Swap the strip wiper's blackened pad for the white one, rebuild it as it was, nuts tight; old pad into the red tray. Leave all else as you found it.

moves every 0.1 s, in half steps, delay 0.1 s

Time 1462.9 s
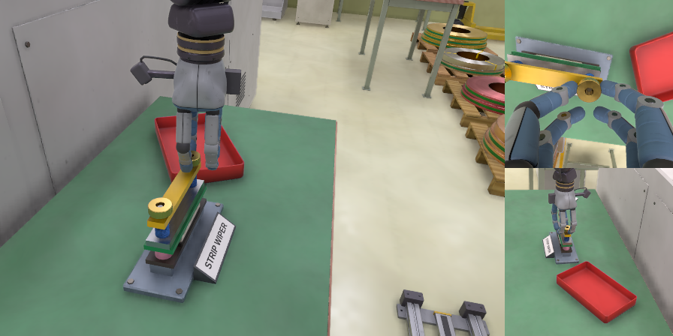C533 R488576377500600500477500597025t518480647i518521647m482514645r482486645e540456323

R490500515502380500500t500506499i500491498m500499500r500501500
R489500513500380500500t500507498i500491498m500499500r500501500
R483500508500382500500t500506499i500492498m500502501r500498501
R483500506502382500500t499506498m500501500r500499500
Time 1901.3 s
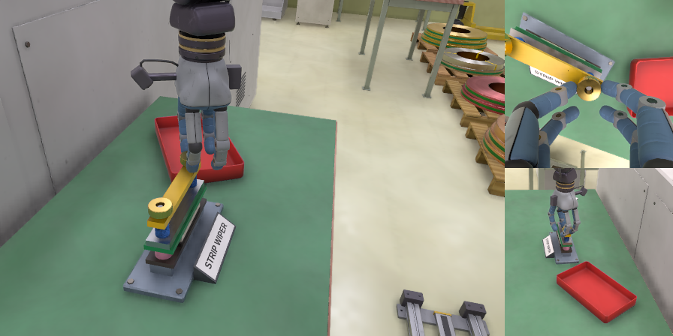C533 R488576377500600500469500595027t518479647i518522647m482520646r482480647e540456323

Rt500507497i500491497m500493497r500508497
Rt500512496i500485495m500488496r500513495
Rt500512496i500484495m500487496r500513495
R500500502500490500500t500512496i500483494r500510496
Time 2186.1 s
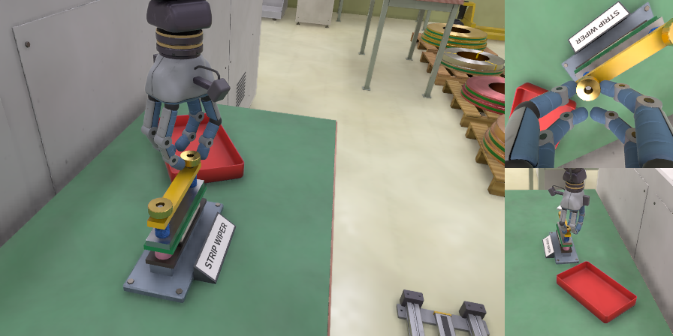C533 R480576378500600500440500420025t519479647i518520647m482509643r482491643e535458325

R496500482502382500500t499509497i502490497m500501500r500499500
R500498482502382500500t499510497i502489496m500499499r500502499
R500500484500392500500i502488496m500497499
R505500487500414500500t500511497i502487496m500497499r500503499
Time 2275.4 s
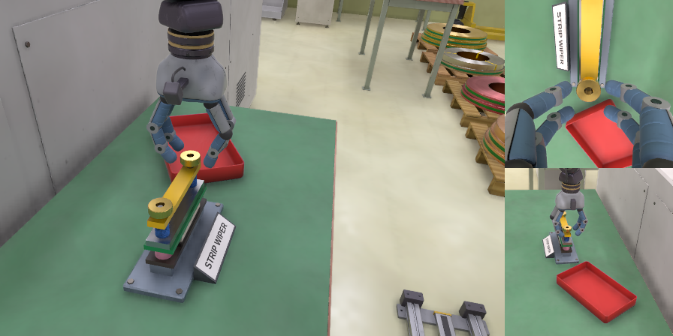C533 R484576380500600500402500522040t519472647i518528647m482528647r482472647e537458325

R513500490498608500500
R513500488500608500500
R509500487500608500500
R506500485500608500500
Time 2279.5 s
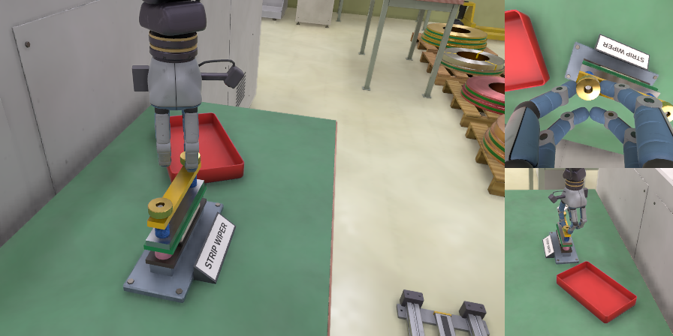C533 R479576374500600500536500407025t519479647i518520647m482509643r482491643e535457323

R505500491500446500500t499507498i501493498m500504501r500496501
R504500496500474500500i501494498m500504501r500496501
Ri501493498m500502501r500498501
Rt500509497i501491497m500499500r500501500
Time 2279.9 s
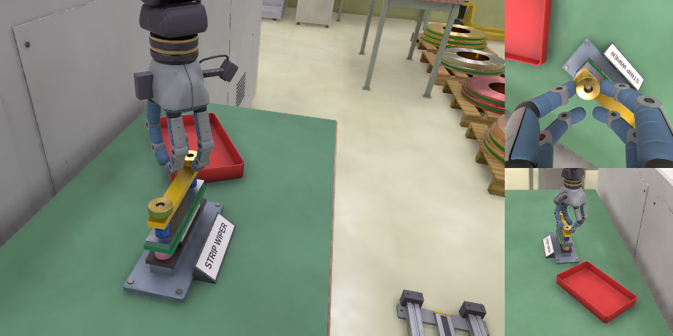C533 R480576373500600500558500419025t519479647i518520647m482513644r482487644e536457322

Rt500510496i501489496m500496498r500504498
R500500500500504500500t500505498i501494498m500498499r500502499
R500500500500510500500t499500500i500501500m500501500r500499500
R498500502500522500500t500499500m500503501r500497501
R496500504500536500500i500501500m500504501r500496501
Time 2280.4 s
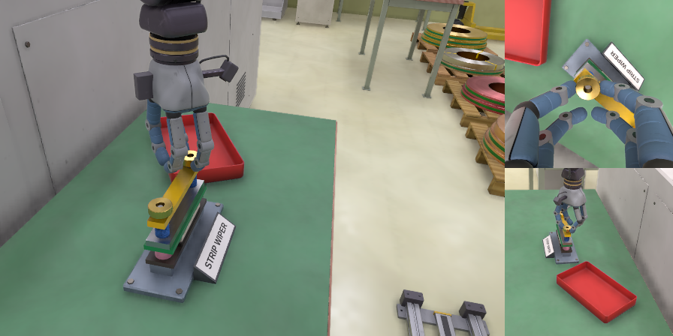C533 R480576373500600500555500416026t519478647i518521646m482511644r482489643e536457322

R497500508498560500500t500499500i500501500
R498500514498588500500i500502500m500503501r500497501
R500500518498608500500t500496500i500505500m500506501r500494501
R500500518500614500500t500493499i500507500m500511501r500489501
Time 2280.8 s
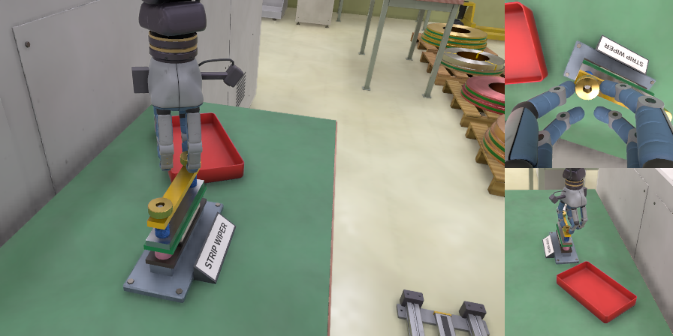C533 R479576375500600500509500400030t519477647i518522647m482515645r482485644e535458324

R504500516500616500500t500495499i500505500m500511501r500489501
R508500515500616500500m500509501r500491501
R512500515498616500500t500501500m500505501r500495501
R514500513498616500500m500503501
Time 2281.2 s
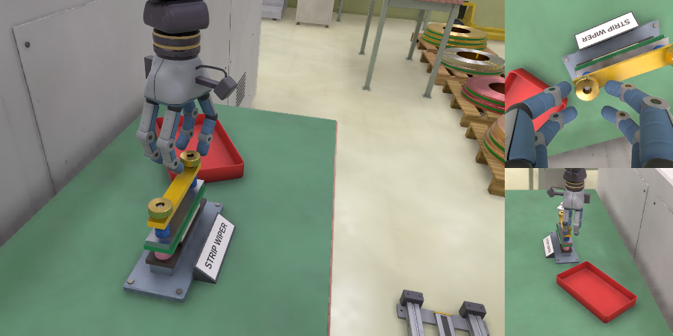C533 R480576379500600500434500425041t519471646i518528647m482526646r482474646e536458325

R515502508498616498500
R517500504500616498500
R518500502500616500500
R518500498500616500500
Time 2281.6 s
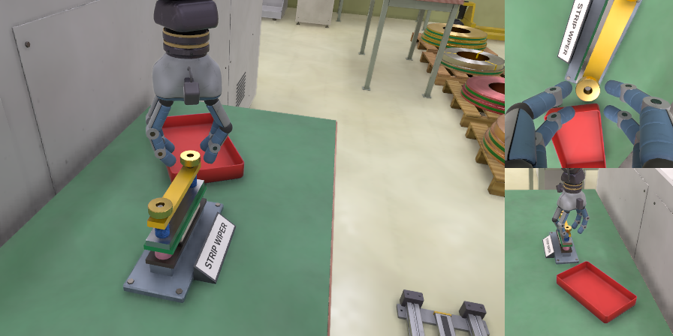C533 R483576380500600500400500496040t519472646i518528647m482528647r482473646e537458325

R515500494498616500500
R515500490498616500500
R513500488500616500500
R511500487500616500500
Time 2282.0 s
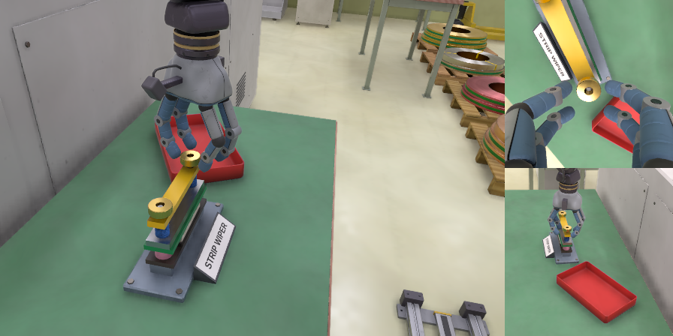C533 R486576379500600500422500562040t519472646i518528647m482528647r482473646e539457325

R506500485498616500500
R504500483498616500500
R500502482498616500500
R498500482500616500500
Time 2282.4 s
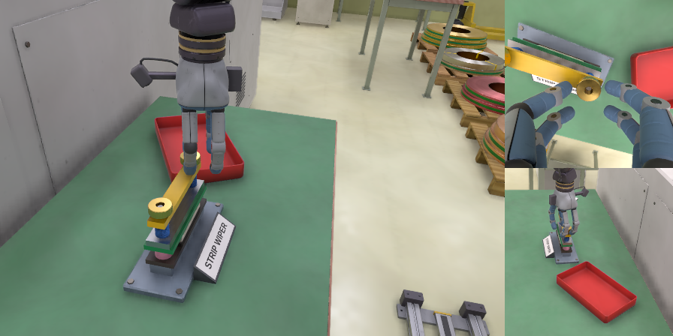C533 R488576376500600500502500600040t519472646i518528647m482528647r482473646e540455322

R494500485500616498500
R490500485498614498500
R486500487498616500500
R485500490500616500500
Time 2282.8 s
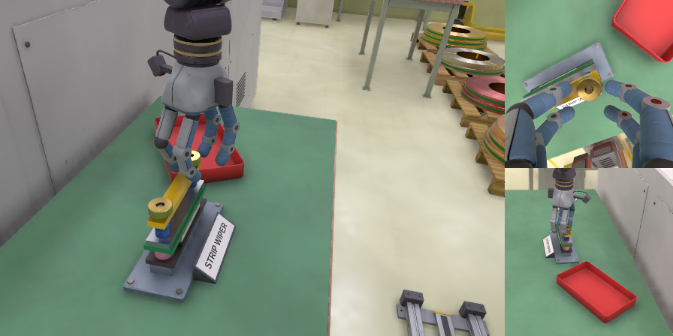C533 R486576372500600500573500568040t519472646i518528647m482528647r482473646e540455321

R483500494500616500500
R483500496498616500500
R484500500498616500500
R482500504500616500500
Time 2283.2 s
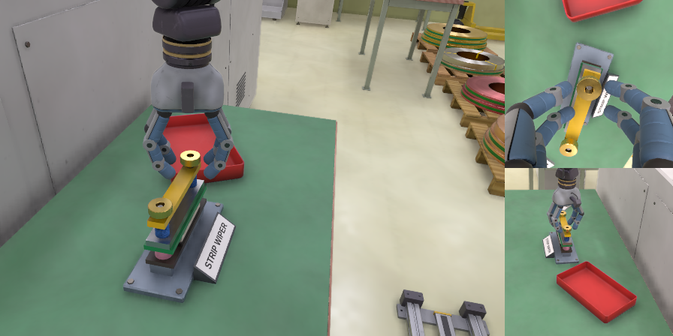C533 R483576371500600500600500493040t519472646i518528647m482528647r482473646e538455321

R487500506500592500500
R492500503500548500500
hold
R500500500500502500500
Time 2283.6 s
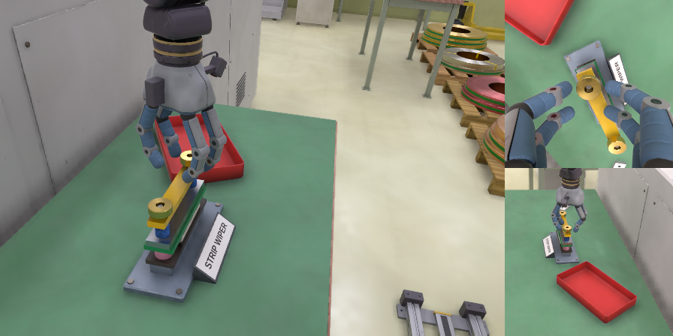C533 R481576372500600500584500445040t519472646i518528647m482528647r482473646e537456322

hold
hold
Rt500503500i500496500m500497500r500503500
Rt500505500i500495500m500495500r500504500
Ri500495500
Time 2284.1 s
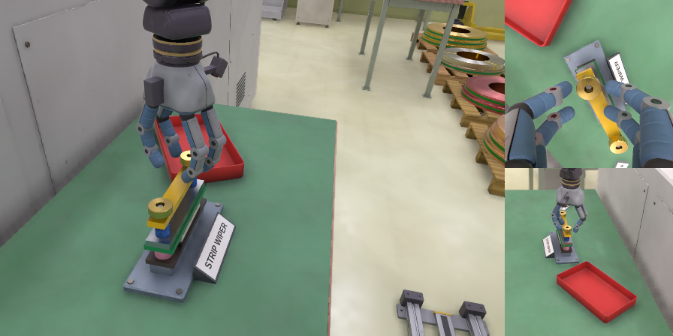C533 R481576372500600500583500444039t519473646i518528647m482527647r482473646e537456322

Rt500505500i500495500m500495500r500504500
Rt500505500i500495500m500495500r500504500
Ri500495500m500495500r500504500
Rt500499500i500500499r500504500
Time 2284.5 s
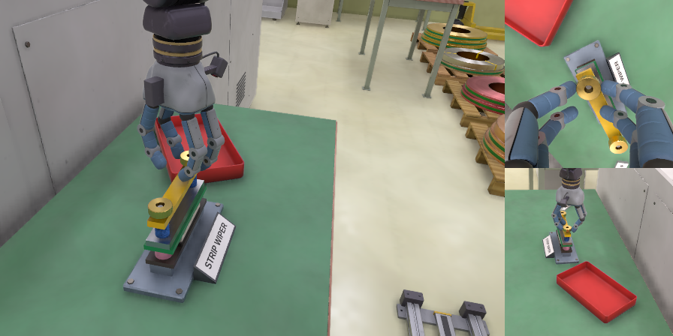C533 R481576372500600500583500444027t519479647i518522647m482521647r482478646e537456321

Rt500504499i500494498m500495499r500504499
Rt500509497i500487496m500490496r500509497
Rt500513496i500482494m500486494r500514495
R502500498500494500500
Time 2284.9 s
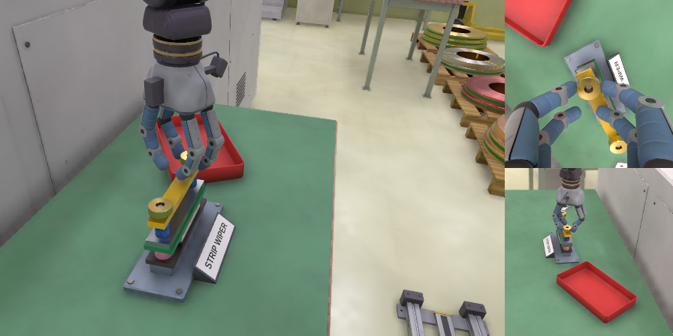C533 R481576372500600500583500444025t519480647i518521646m482513645r482485645e537456322

R502500498500486500500t500513496i500481494m500492497r500509497
R504500498500470500500i500482494m500497499r500503499
R508500497500450500500t500512496i500484495m500499500r500501500
R512500497500424500500t499510497i500486496m500501501r500499501
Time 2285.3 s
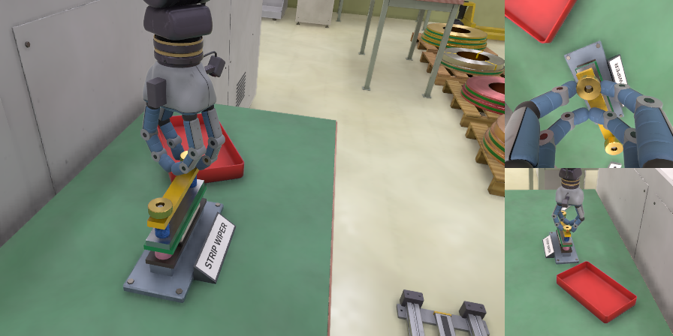C533 R481576372500600500588500453024t519480647i518520646m482506642r482493642e537456321

R516500498500402500500t499508498i500489497m500503502r500496502
R516500500502388500500t499507498i500491497m500505502r500495502
R516500502502382500500t499506498i500492498m500506502r500494502
R517500506502382500500t499504498i500494498m500506502r500494501
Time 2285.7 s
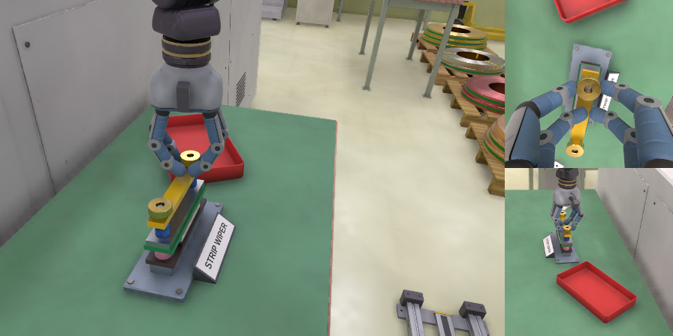C533 R484576371500600500599500514024t519480647i518521647m482508643r482490644e539455321

R514500513500382500500i500494499m500505502
R512500515500380500500i500493498m500503501
R508500517500380500500t500507498i500488496m500497499r500503499
R506500515500382500500t500511496i500483494m500490496r500509497
